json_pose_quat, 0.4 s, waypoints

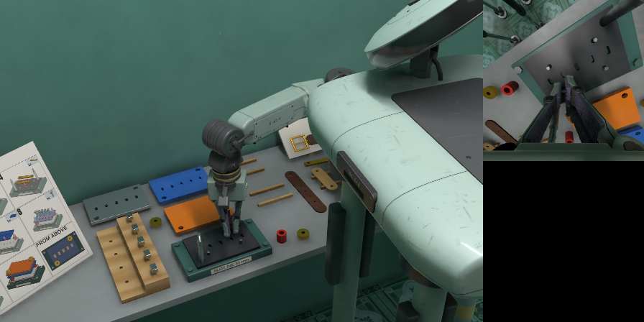R 444 269 834, -1 -2 -100, 39 92 -2, 6. Base. Camera -632 519 1774, 80 -21 -57, -29 -96 -5
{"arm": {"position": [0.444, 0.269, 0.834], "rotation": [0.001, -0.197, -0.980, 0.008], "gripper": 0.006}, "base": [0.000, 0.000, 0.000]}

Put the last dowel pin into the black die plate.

{"arm": {"position": [0.444, 0.269, 0.822], "rotation": [0.002, -0.197, -0.980, 0.009], "gripper": 0.000}}
